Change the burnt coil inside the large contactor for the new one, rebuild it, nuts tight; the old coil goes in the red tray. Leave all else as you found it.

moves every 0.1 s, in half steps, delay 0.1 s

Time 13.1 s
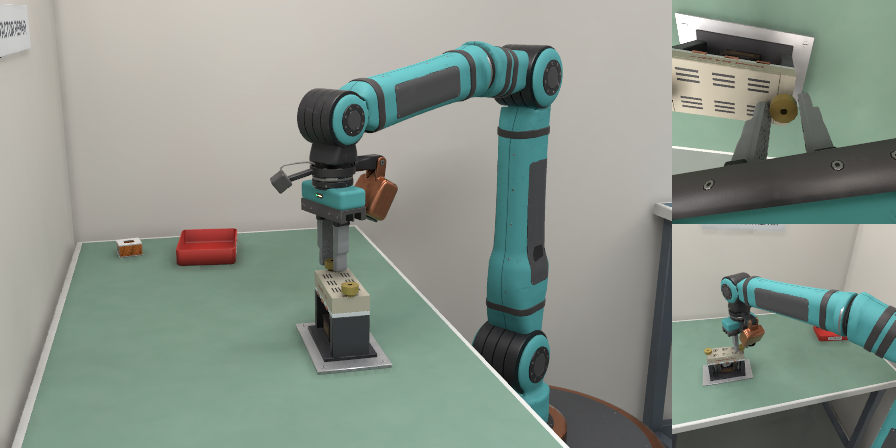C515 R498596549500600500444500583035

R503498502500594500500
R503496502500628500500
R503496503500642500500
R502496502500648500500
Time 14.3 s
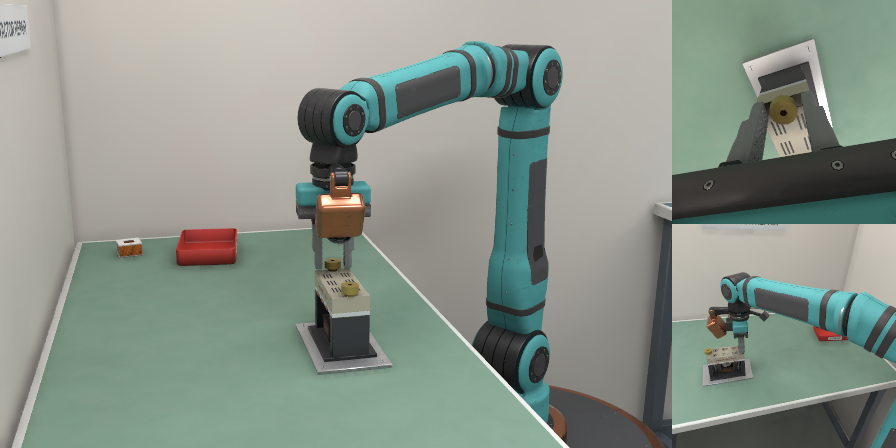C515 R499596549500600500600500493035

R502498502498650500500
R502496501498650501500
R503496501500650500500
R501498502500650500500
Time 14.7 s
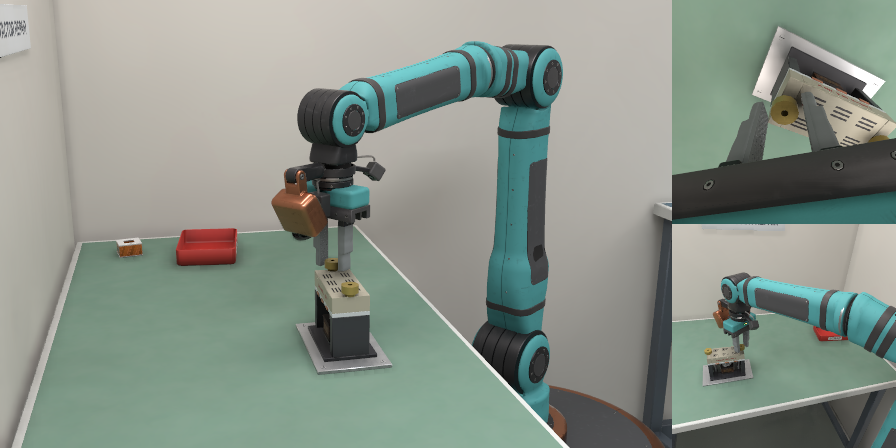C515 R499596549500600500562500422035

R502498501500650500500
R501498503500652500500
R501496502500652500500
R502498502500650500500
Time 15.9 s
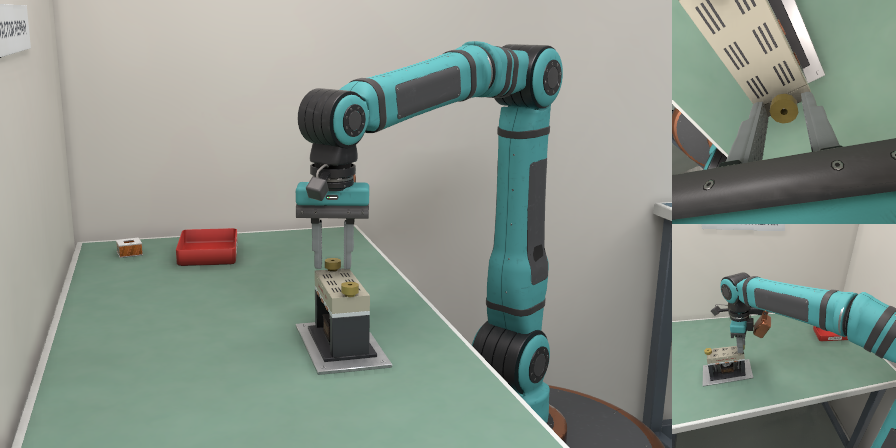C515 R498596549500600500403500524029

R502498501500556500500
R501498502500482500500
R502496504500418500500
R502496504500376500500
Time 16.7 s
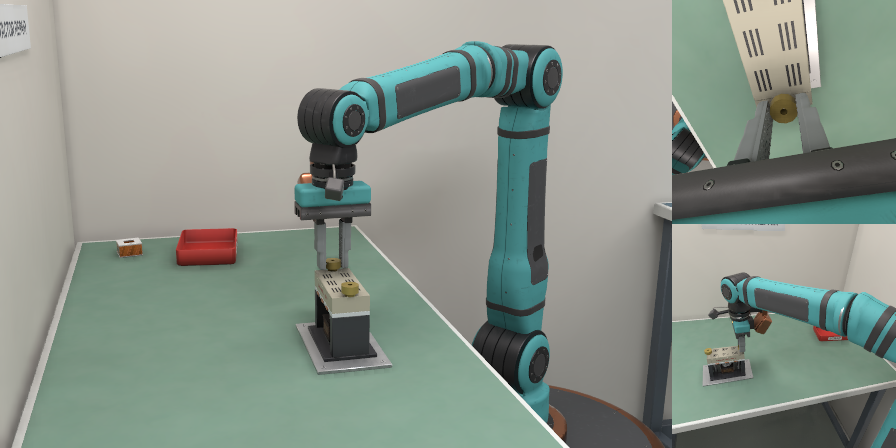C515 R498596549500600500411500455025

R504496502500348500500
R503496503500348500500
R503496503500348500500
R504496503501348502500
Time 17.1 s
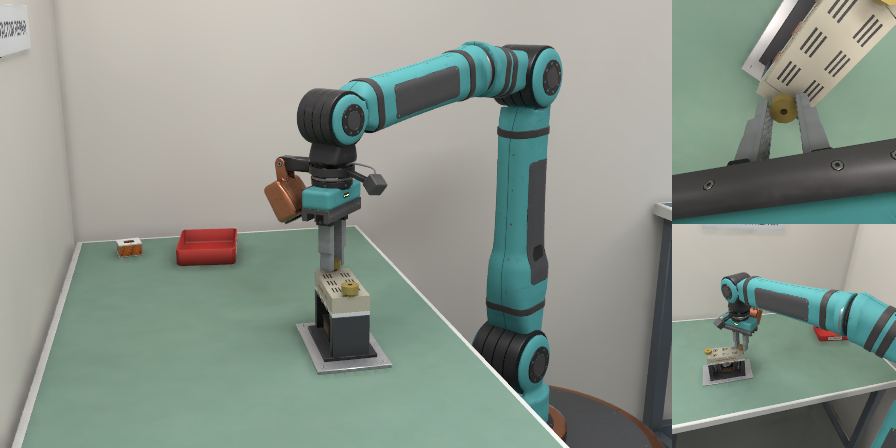C515 R498596549500600500474500403025

R503496503501348502500
R504496504500348500500
R503496505502350500500
R503496503502350501500
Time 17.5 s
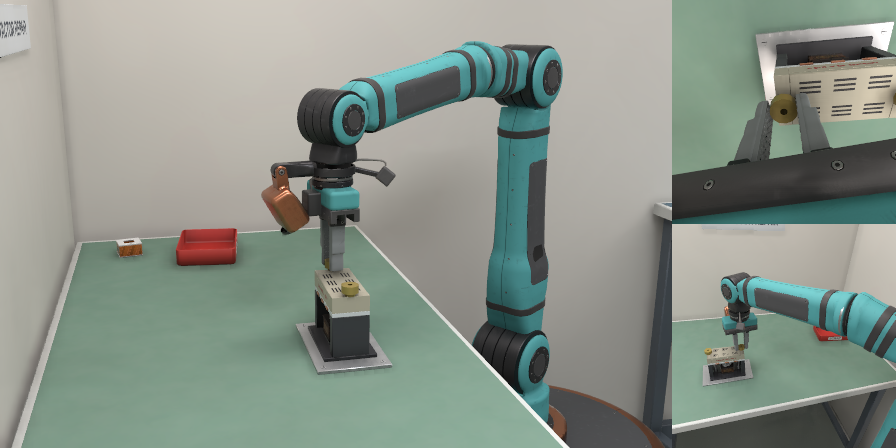C515 R498596549500600500554500416025

R504496505502348501500
R504496504501348501500
R503496505503348501500
R504496505502348499500
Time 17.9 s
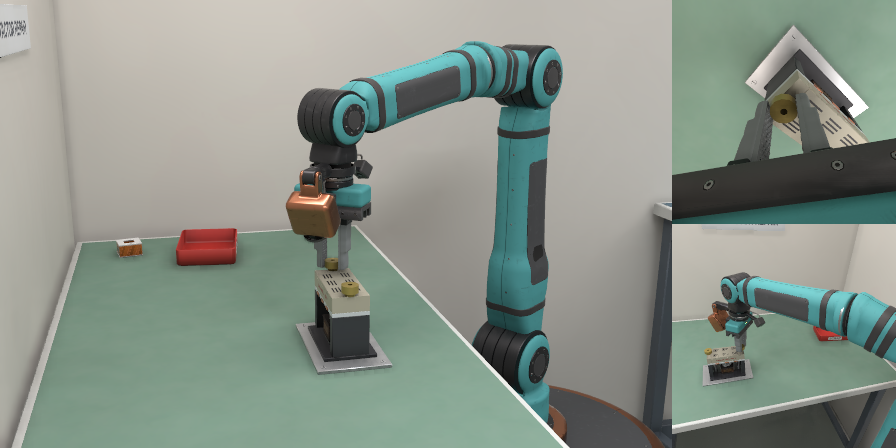C515 R498596549500600500599500484025

R503496506502348500500
R502496504502350500500
R503496505502350501500
R502496505502350501500
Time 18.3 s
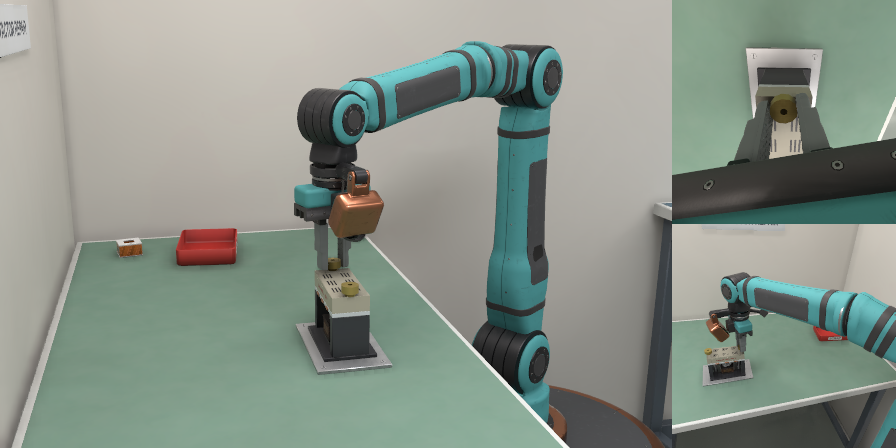C515 R499596549500600500578500562025

R502496504502348501500
R501494504501348502500
R502494504501348502500
R501492504501348502500
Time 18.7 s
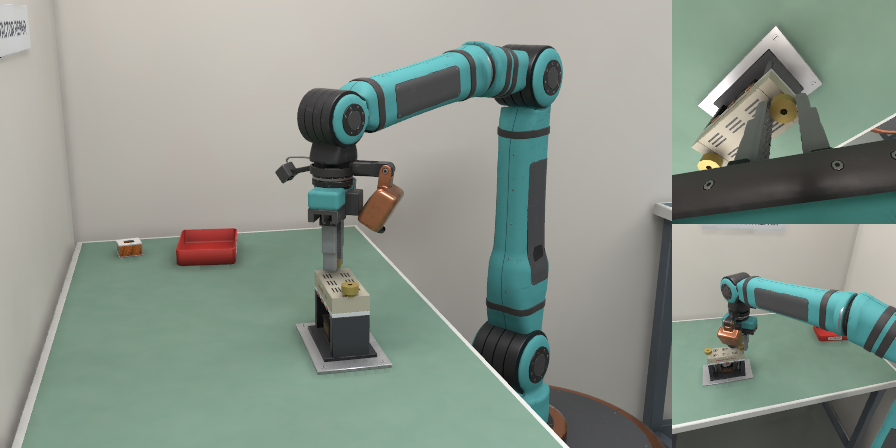C515 R499596549500600500507500600025

R502492504500356502500
R501490504500394500500
hold
hold
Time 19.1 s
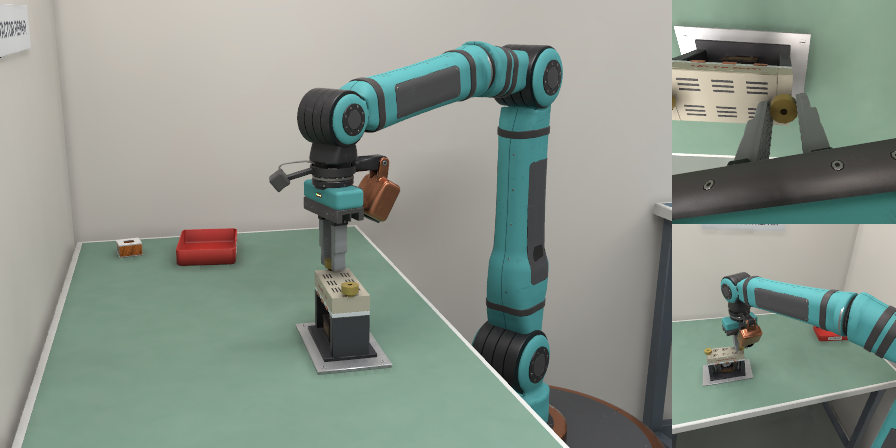C515 R499596549500600500445500584025

hold
hold
hold
R502492504500502500510
R500494503500512500500
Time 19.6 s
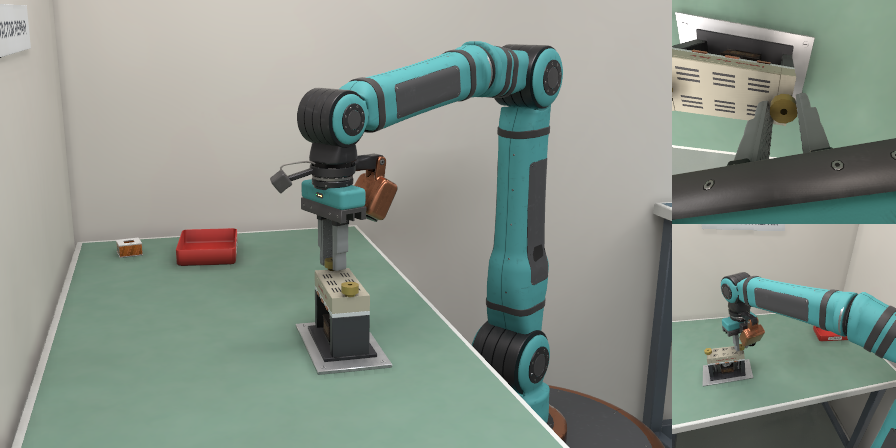C515 R499596549500600500443500582025

R500496503500550500500
R502502501500594500500
R502502501500628500500
R504500502500644500500
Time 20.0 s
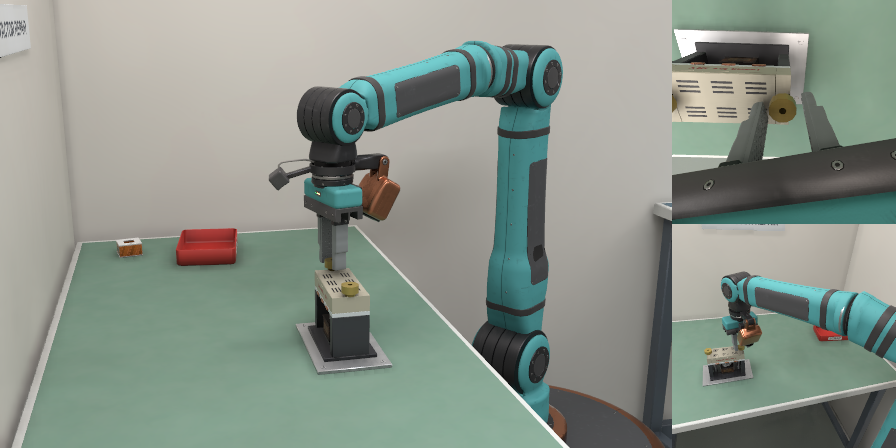C515 R498595549500600500470500595035

R502498502500648500500
R502498502500650500500
R500498502500650500500
R501498502498650501500
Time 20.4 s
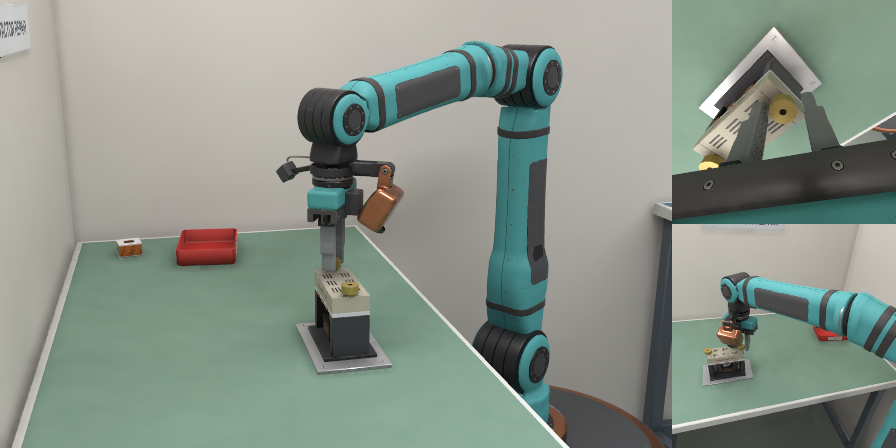C515 R499596549500600500548500588035

R501498502498650501500
R503496503499650501500
R502496504500650500500
R501496503498650499500
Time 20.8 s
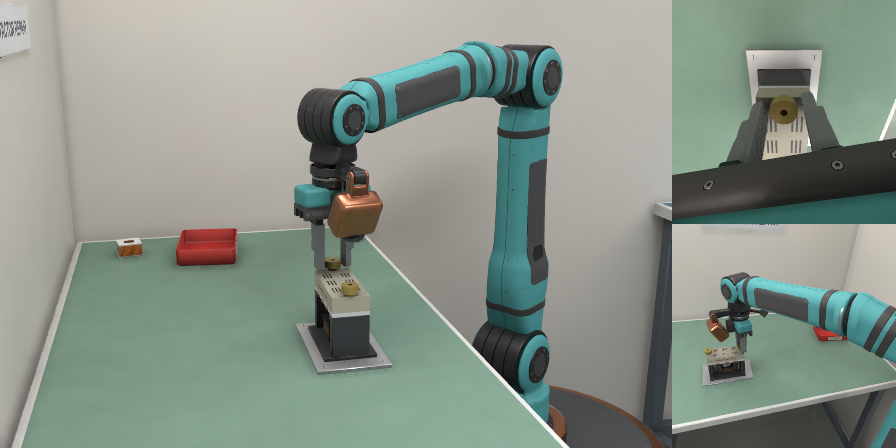C515 R499596549500600500597500524035

R502498502498650500500
R502498502498650500500
R502498501500652500500
R501498502500652500500
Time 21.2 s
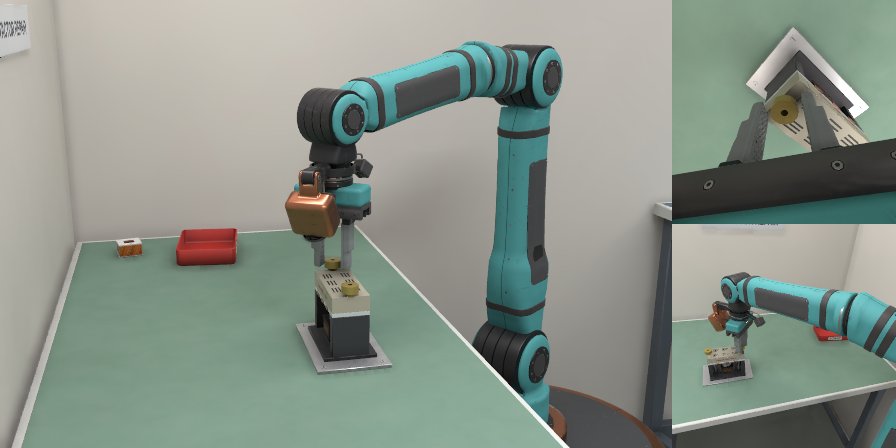C515 R499596549500600500583500444035

R501498502500650500500
R503498502500650500500
R503496504500650500500
R501496502500650500500
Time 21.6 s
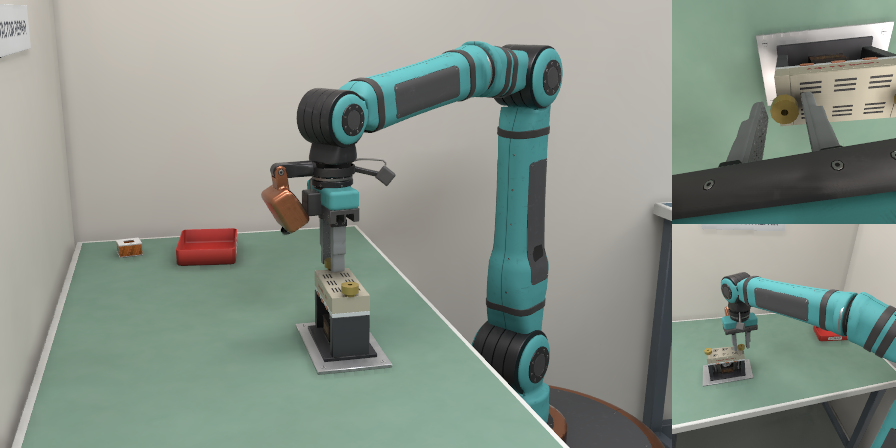C515 R499596549500600500515500401035

R502496502500650500500
R502498502500650500500
R503498501500650500500
R501498502500652500500
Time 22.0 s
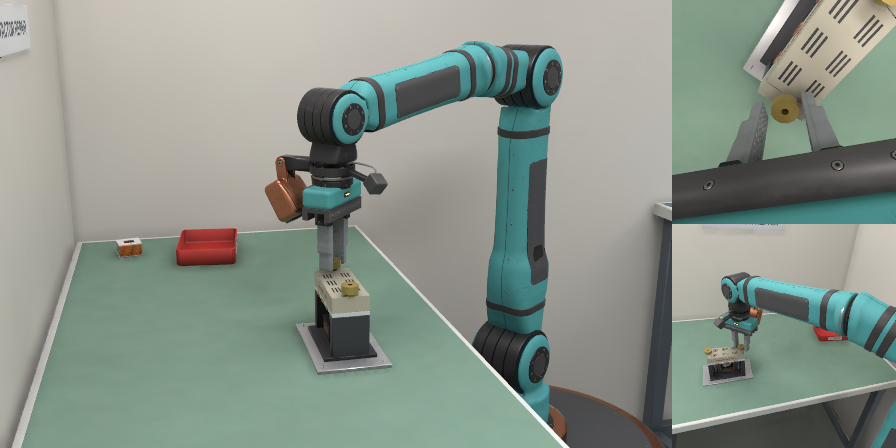C515 R499596549500600500437500422035

R501498501500652500500
R501498503500652500500
R501498503500650500500
R502496502500642500465
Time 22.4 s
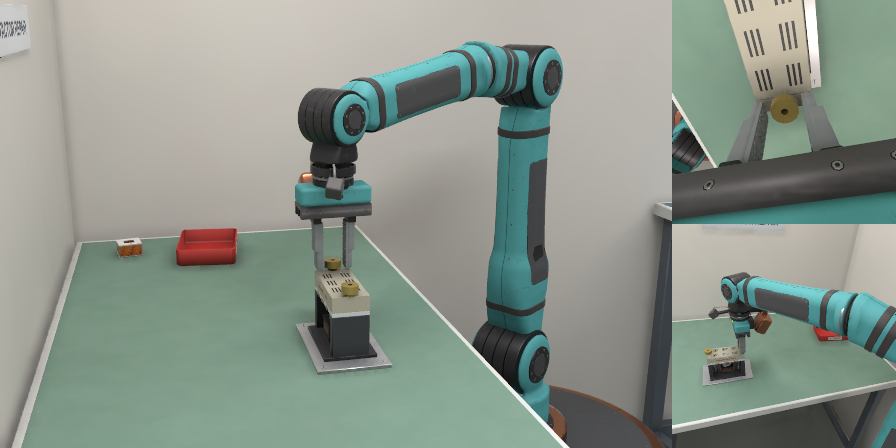C515 R499596549500600500400500495035

R502496502500606500500
R502496501500556500500
R501498502500482500500
R501498502500418500500
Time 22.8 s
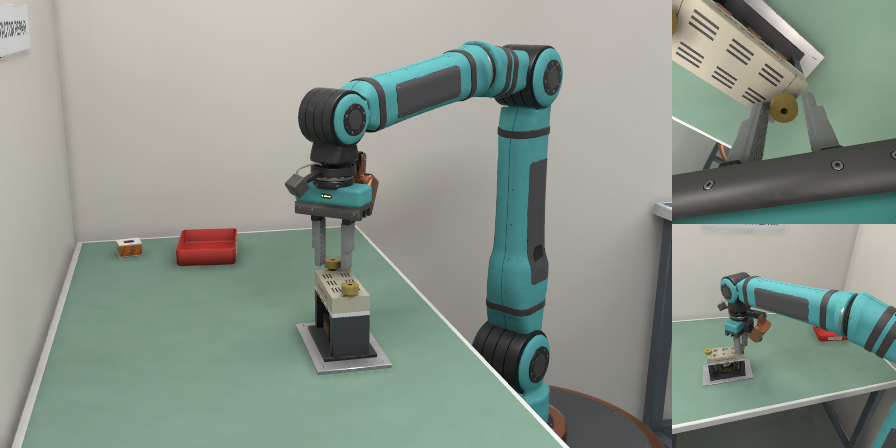C515 R499595549500600500411500547035

R501498502500376500500
R503498501500358500500
R502498502500350500500
R502498502500350500500
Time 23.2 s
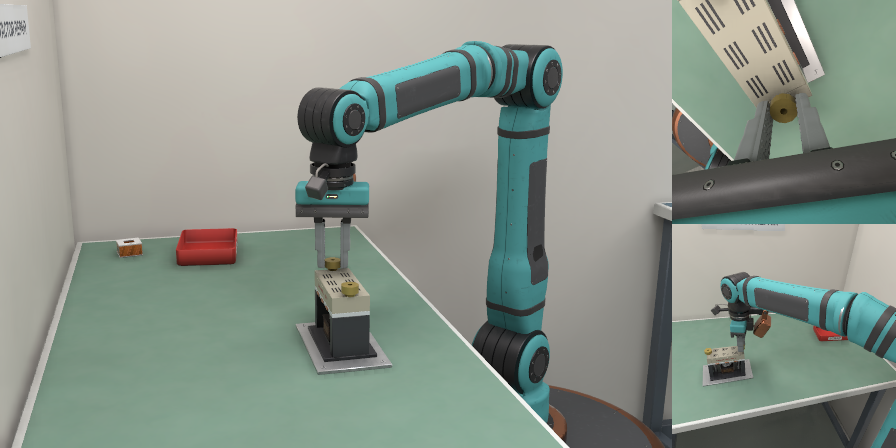C515 R498596549500600500401500485025

R503498503500348500500
R504498502500348500500
R503498502500348500500
R504498502500348500500
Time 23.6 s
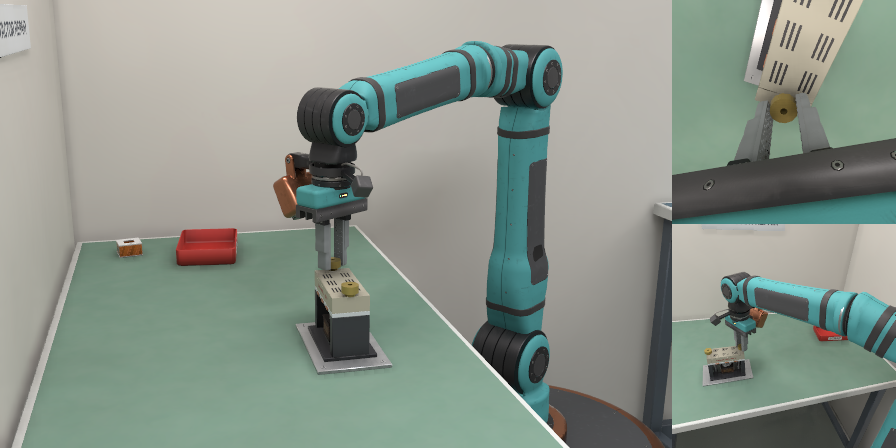C515 R498595549500600500445500416025

R504498503500348500500
R503498503500348500500
R504498504500350500500
R503498505500350500500
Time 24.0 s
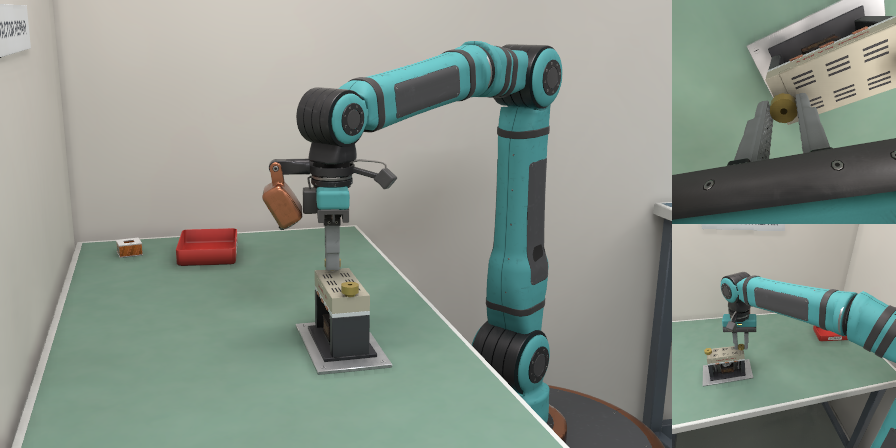C515 R498595549500600500525500403025

R505498504502348501500
R504498505502348501500
R504498504501348501500
R503498505500348500500
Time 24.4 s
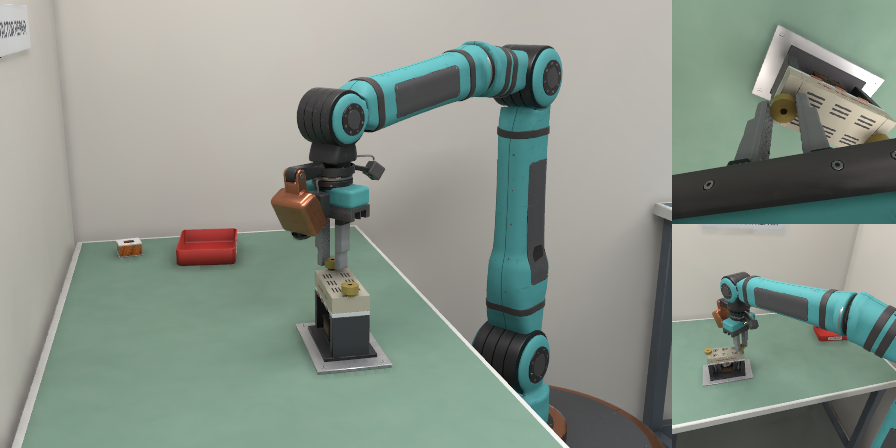C515 R498595549500600500589500454025

R504498505500348500500
R503498506500348500500
R502498504502350500500
R503498505502350500500
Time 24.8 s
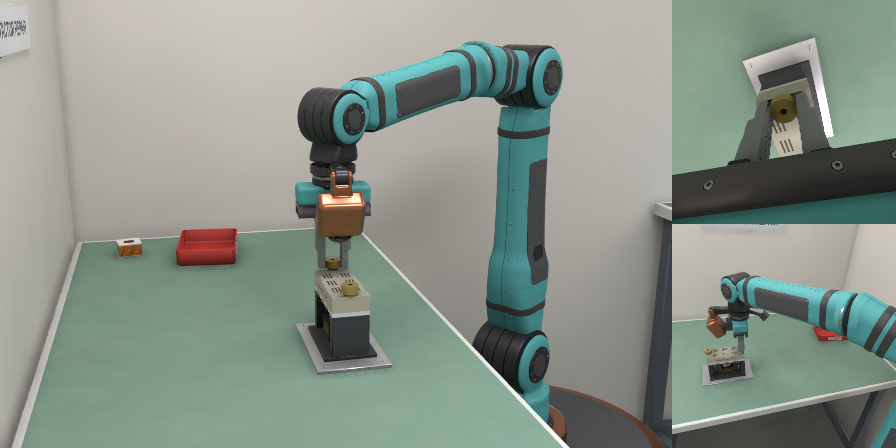C515 R499595549500600500590500544025

R502496505502350501500
R502496504502348501500
R501494504501348502500
R502494504501348502500
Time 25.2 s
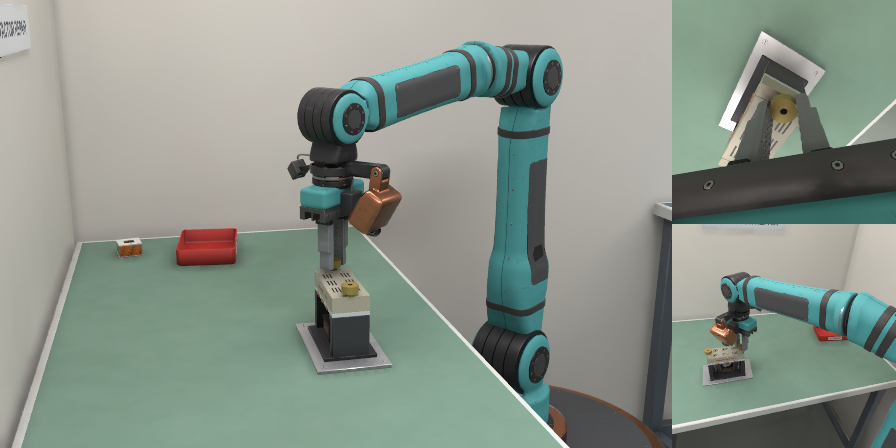C515 R499595549500600500537500593025

R501492504501348502500
R500492504500356502500
R501492504500394500500
hold
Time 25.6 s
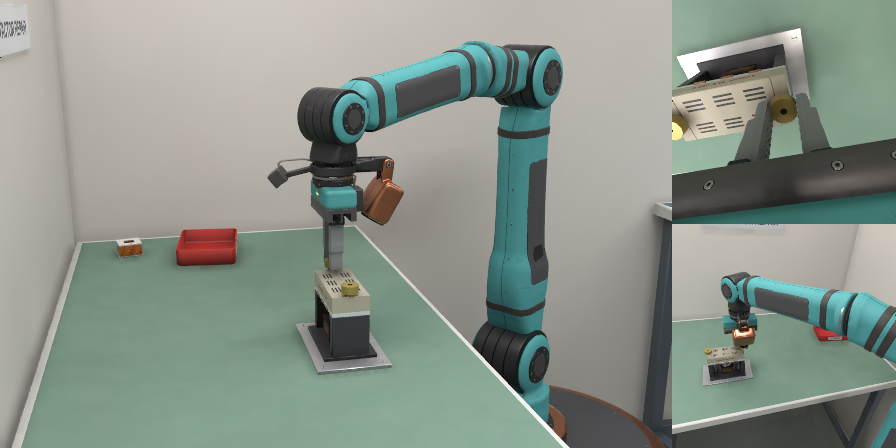C515 R499595549500600500458500591025

hold
hold
hold
hold
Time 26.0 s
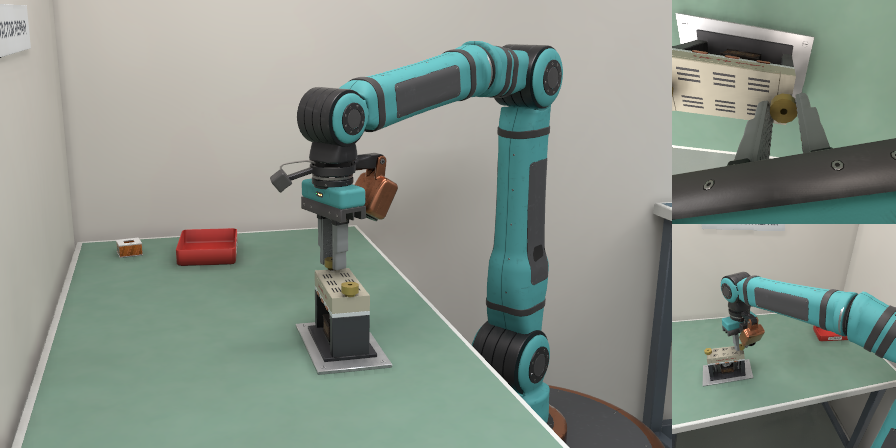C515 R499595549500600500443500582025

R501494503500502500510
R501494503500512500500
R501496503500550500500
R502502501500594500500
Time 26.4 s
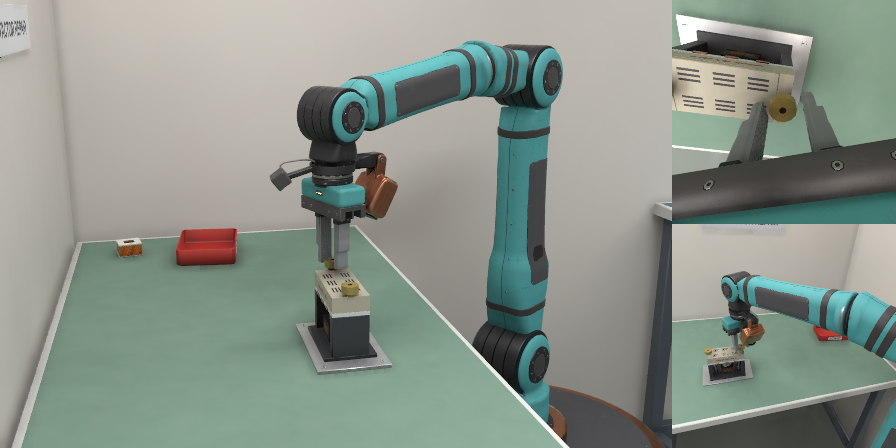C515 R498595549500600500449500586035

R502502501500628500500
R504500502500642500500
R502498502500648500500
R502498502500650500500
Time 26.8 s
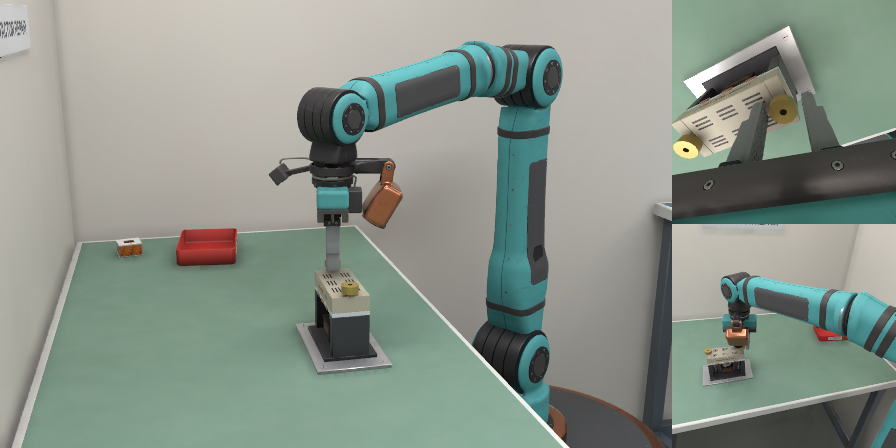C515 R499595549500600500519500598035

R500498502500650500500
R502498504498650501500
R502496503498650501500
R503496503499650501500
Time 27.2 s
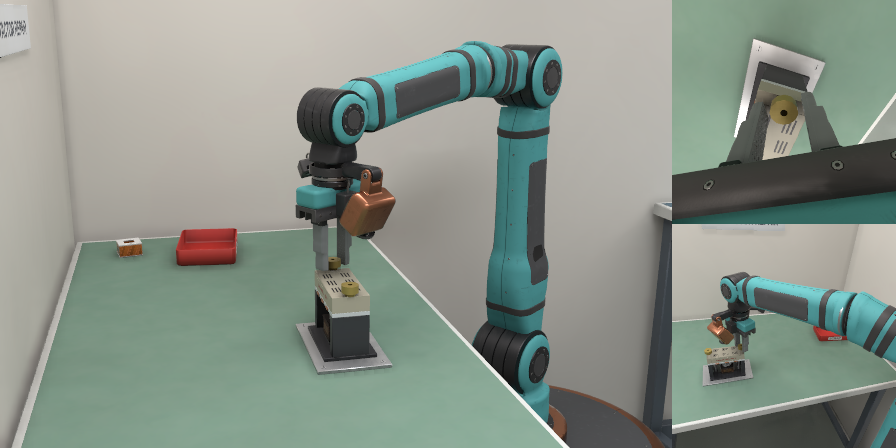C515 R498595549500600500585500552035

R502496501500650500500
R502498501500650500500
R502498502498650500500
R502498504498652500500
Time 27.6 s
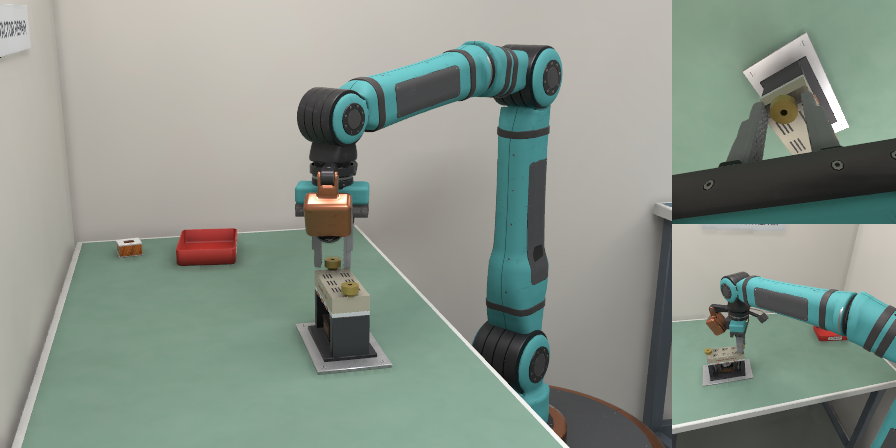C515 R498595549500600500596500472035

R503496503498652501500
R501498502500650500500
R501498502500650500500
R502498501500650500500
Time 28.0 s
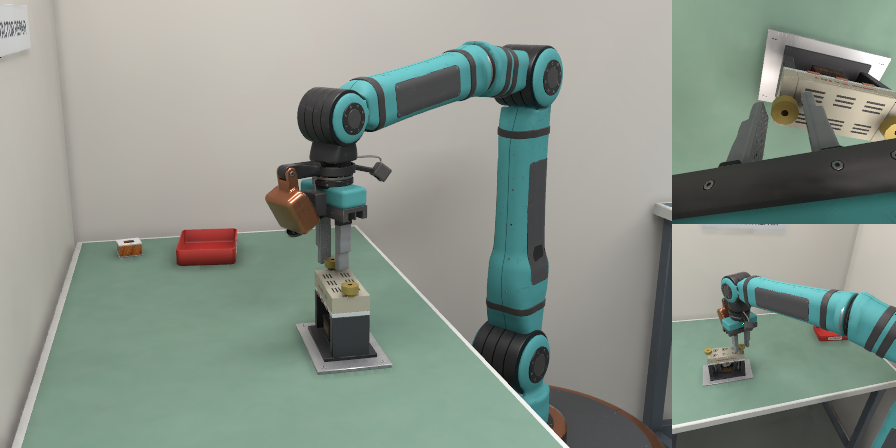C515 R499595549500600500544500410035

R502496501500650500500
R501496502500650500500
R502498502500650500500
R502498502500650500500
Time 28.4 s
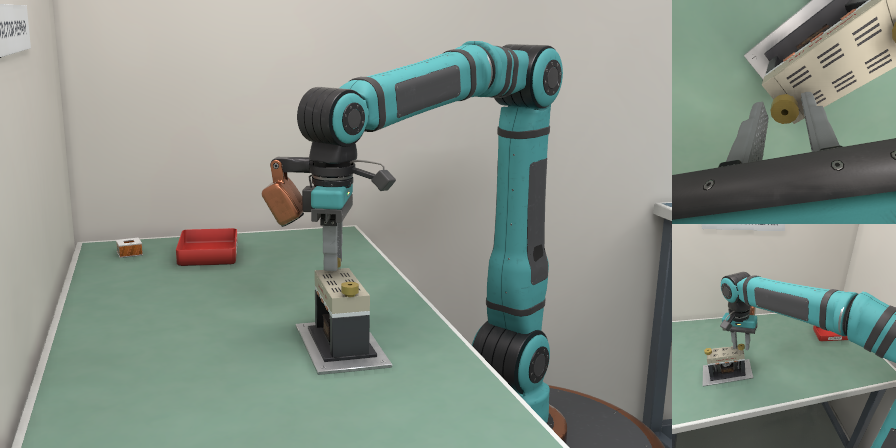C515 R498595549500600500464500407035

R503498501500650500500
R501496502500650500500
R500498503500652500500
R501498503500652500500
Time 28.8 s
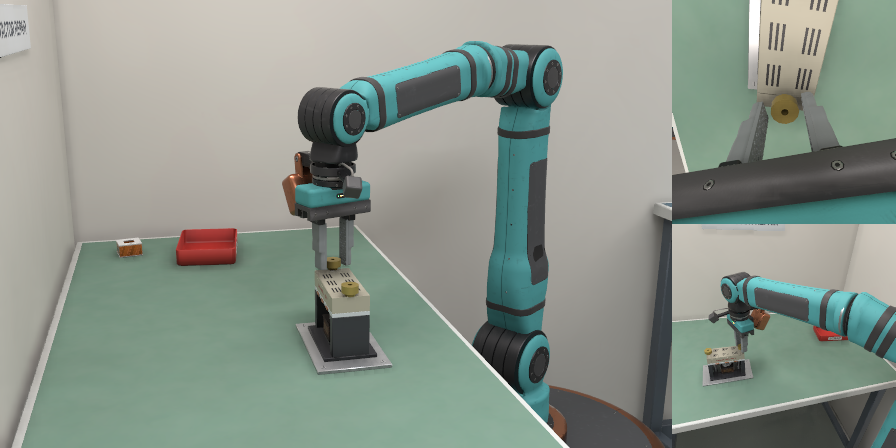C515 R499595549500600500407500464035

R501498503500650500500
R502496502500642500465
R502496502500606500500
R502498501500556500500
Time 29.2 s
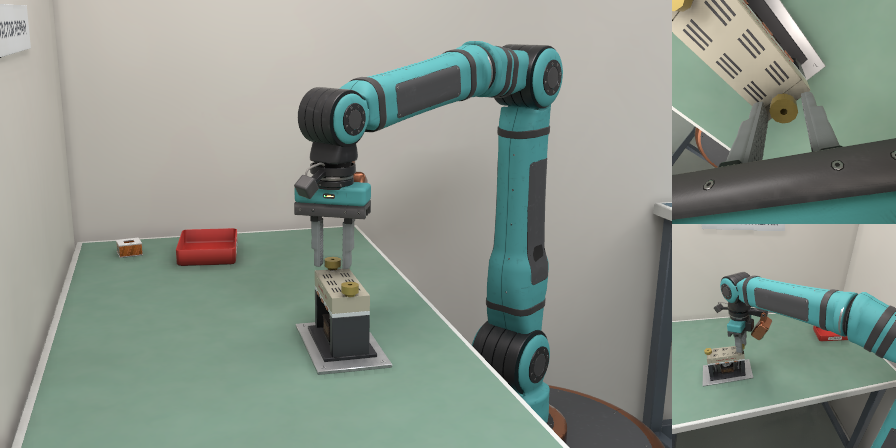C515 R499595549500600500408500539025

R501498502500482500500
R501498502500418500500
R501498502500376500500
R503498501500358500500
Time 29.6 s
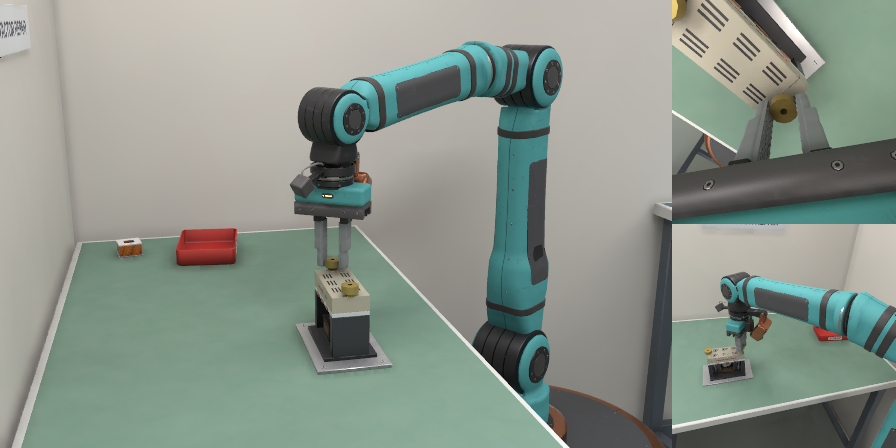C515 R498595549500600500401500514024

R502498502500352500500
R502498502500350500500
R503498503500348500500
R504498502500348500500
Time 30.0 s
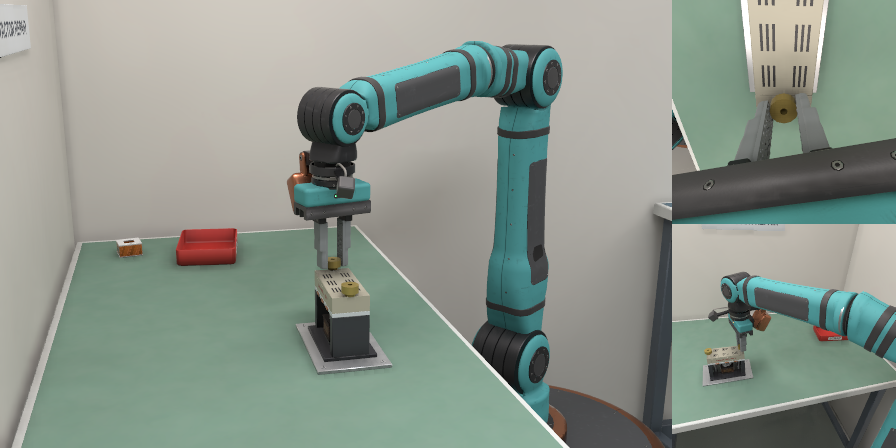C515 R498595549500600500422500438024

R503498502500348500500
R503498503500348500500
R504498503500348500500
R503498503500348500500
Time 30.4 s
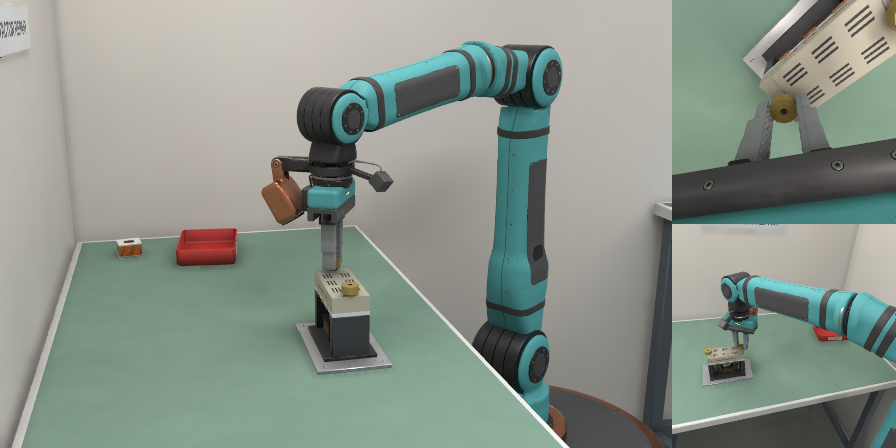C515 R498595549500600500494500400024

R504498504500348500500
R503498505500350500500
R503498503502350501500
R504498505502348501500
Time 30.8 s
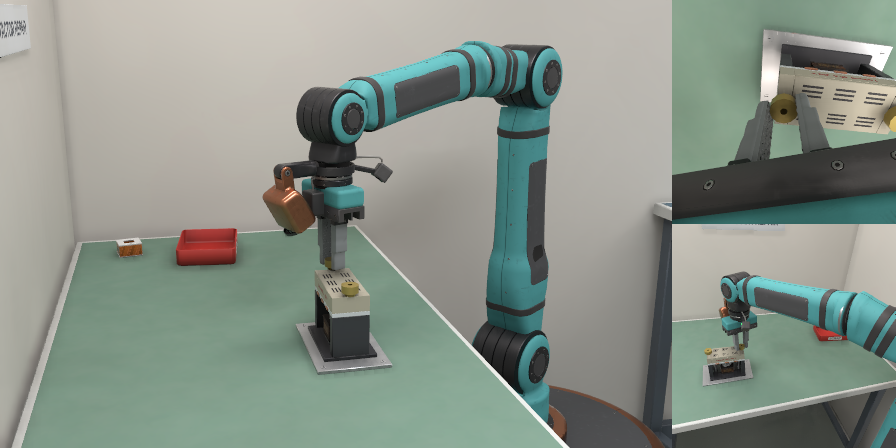C515 R498595549500600500570500429024

R504498504501348501500
R503498505500348500500
R504498505500348500500
R503498506500348500500
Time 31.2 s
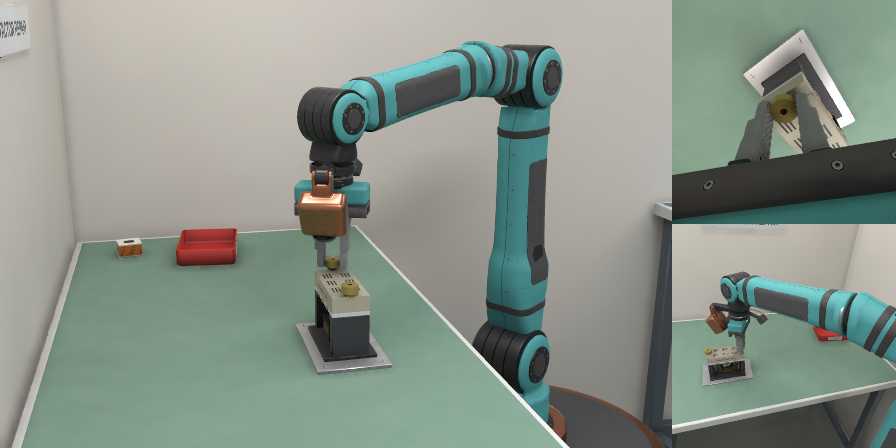C515 R498595549500600500600500504024

R502498504500348500500
R503498505502350500500
R502496505502350501500
R502496504502350501500
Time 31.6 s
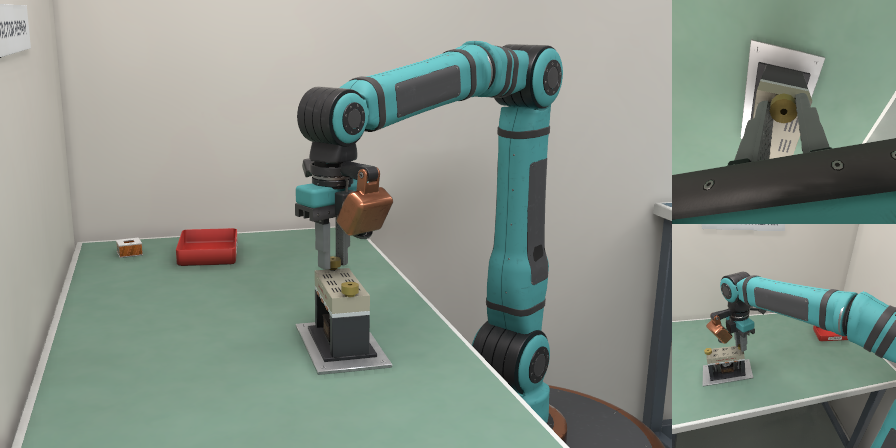C515 R499595549500600500564500577024

R501494504501348502500
R502494504501348502500
R501492504501348502500
R500492504500356502500
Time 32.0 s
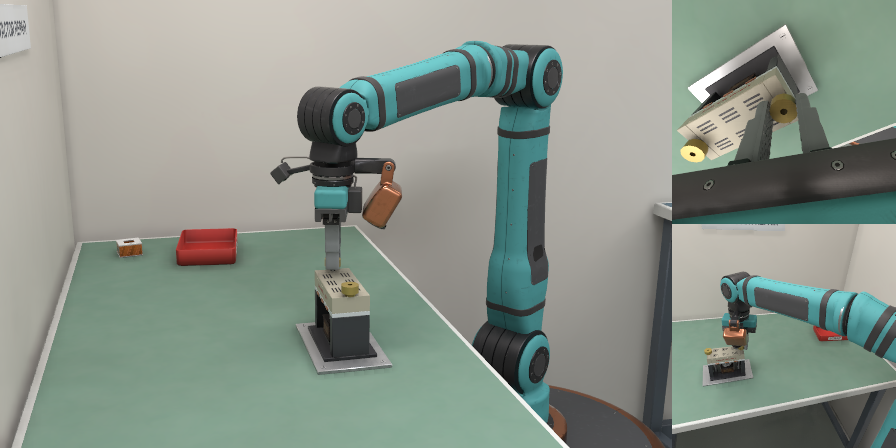C515 R499595549500600500486500599024

R501492504500394500500
hold
hold
hold
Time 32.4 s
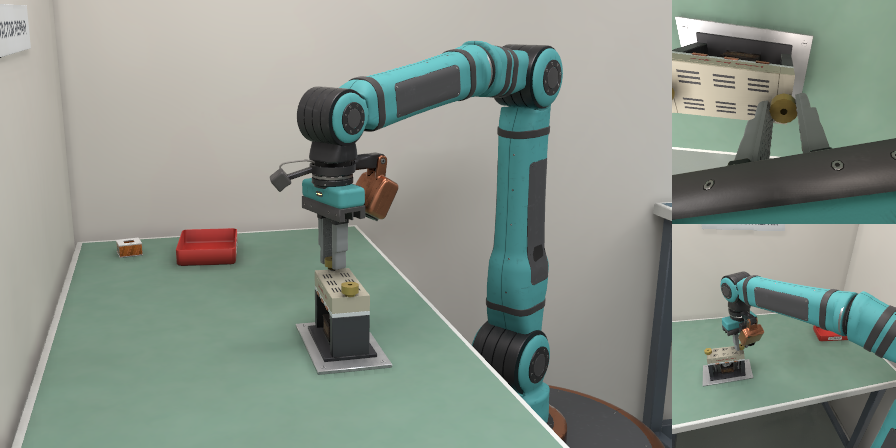C515 R499595549500600500444500583024

hold
hold
R501492503500502500511
R501494503500512500500
R501498503500550500500
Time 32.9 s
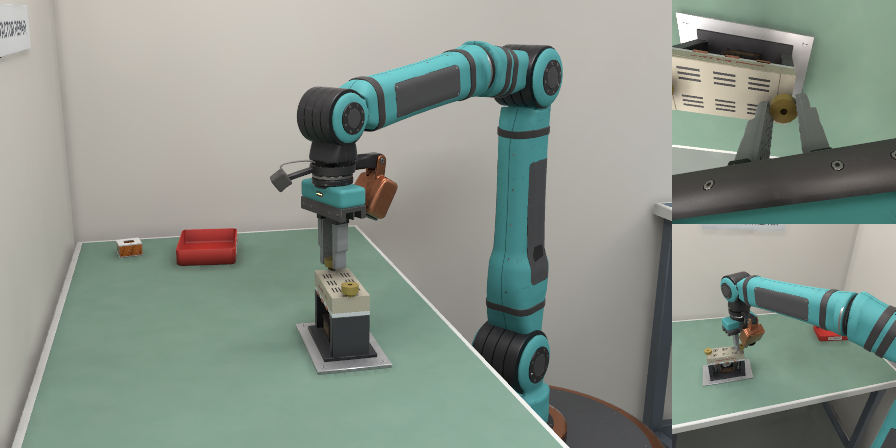C515 R499595549500600500443500582035

R502502501500592500500
R502502501500624500500
R504500502500640500500
R502498502500646500500
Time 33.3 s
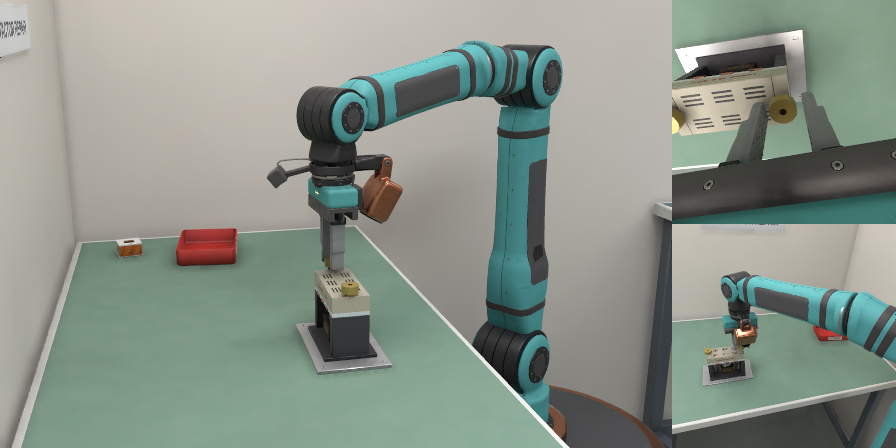C515 R498595549500600500488500599035

R502498502500648500500
R500498502500648500500
R502498504498648501500
R502496503498648501500
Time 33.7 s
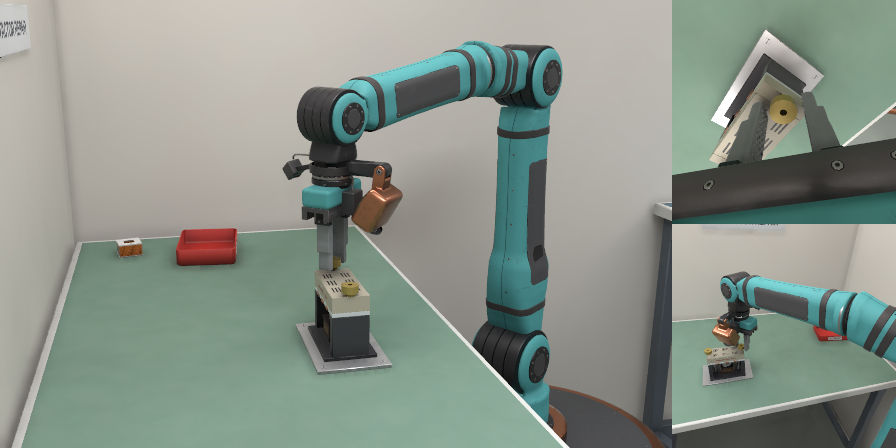C515 R498595549500600500564499577035

R503496503499648501500
R502496501500646500500
R502498501500646500500
R502498502500648500500
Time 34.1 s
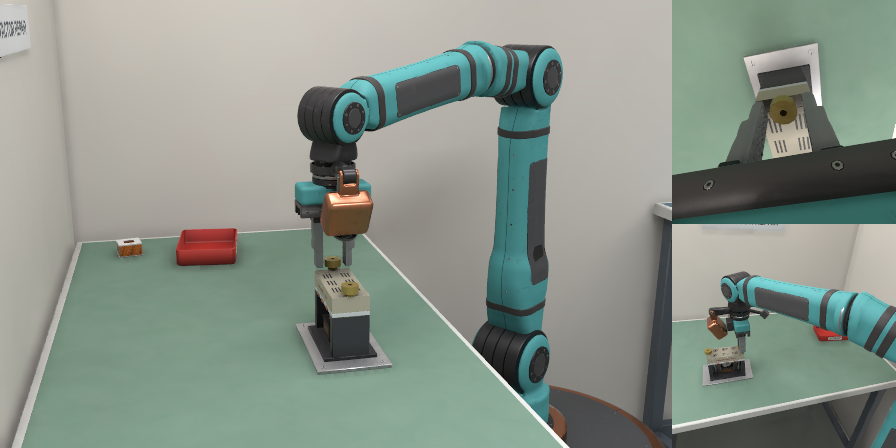C515 R499595549500600500600500507035

R502498502500648500500
R503498503498648500500
R501498502498648501500
R502496503498648501500
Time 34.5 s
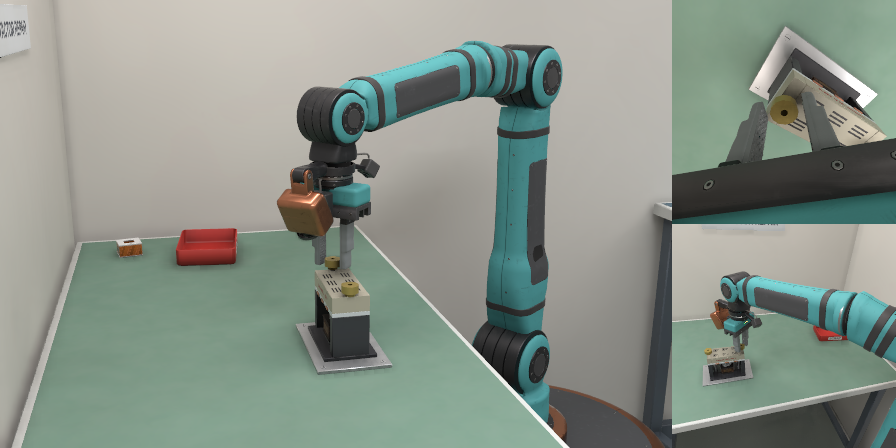C515 R499595549500600500573500432035

R502496501500648500500
R502498501500648500500
R502498501500640500465
R502498502500604500500
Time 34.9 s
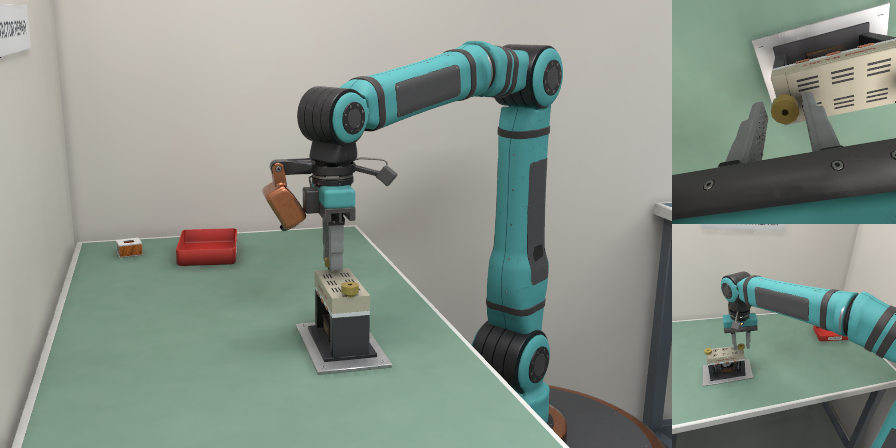C515 R499595549500600500500500400034

R502496504500554500500
R503496503500482500500
R501496504500420500500
R501496504500376500500
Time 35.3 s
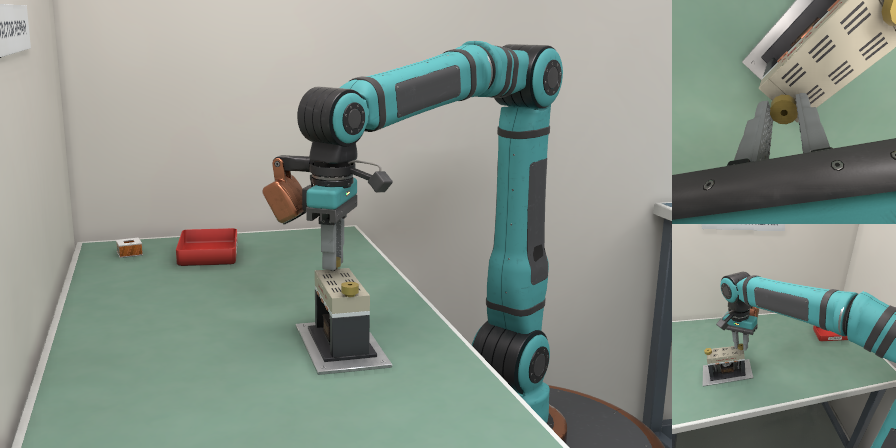C515 R499595549500600500476500403025

R503496504500358500500
R502496504500352502500
R502496502500350500500
R503496503502348501500
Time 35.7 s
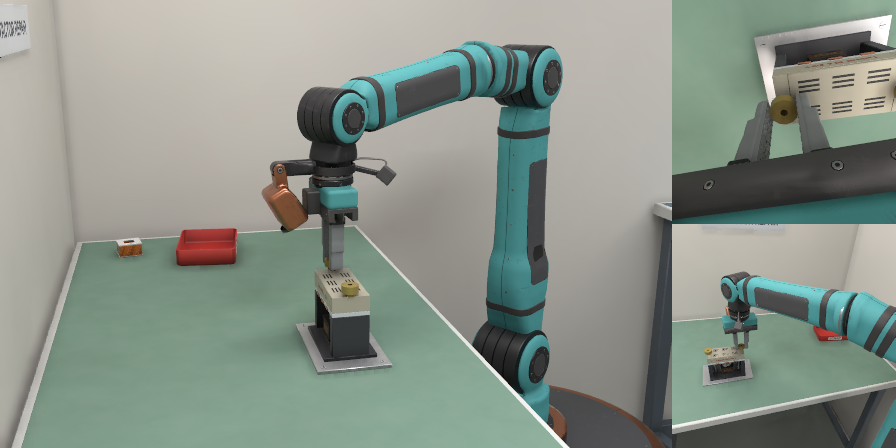C515 R499595549500600500548500412025

R502496504502348501500
R503496503501350501500
R502496503500350500500
R501496504500350500500
